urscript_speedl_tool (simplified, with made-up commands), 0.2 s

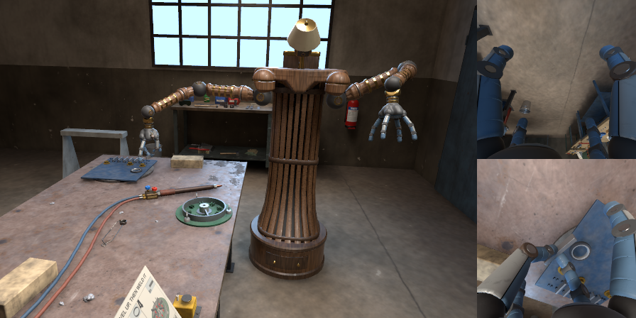R -567 662 2095, 0 100 0, -94 0 33, 1, tips 0 -10 178, 116 0 177, 0 11 178, -116 0 177. L 812 408 1680, -1 95 -32, 72 23 65, 195, tips 0 110 179, 110 0 179, 0 -110 179, -110 0 179. Base. Camera 1571, 1 31 95, 100 -3 0

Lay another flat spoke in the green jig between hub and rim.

right: speedl(in_tool([0.000, 0.000, 0.000, 0.00, 0.00, 0.00]), a=5)
right: rq_move(255)
right: set_thumb([0.000, 0.000, 0.000])
right: set_index([0.000, 0.000, 0.000])
right: set_middle([0.000, 0.000, 0.000])
right: set_ring([0.000, 0.000, 0.000])
left: speedl(in_tool([0.000, 0.000, 0.000, 0.00, 0.00, 0.00]), a=5)
left: rq_move(0)
left: set_thumb([0.000, 0.000, 0.000])
left: set_index([0.000, 0.000, 0.000])
left: set_middle([0.000, 0.000, 0.000])
left: set_ring([0.000, 0.000, 0.000])
set_base([0.185, 0.044, -0.05])
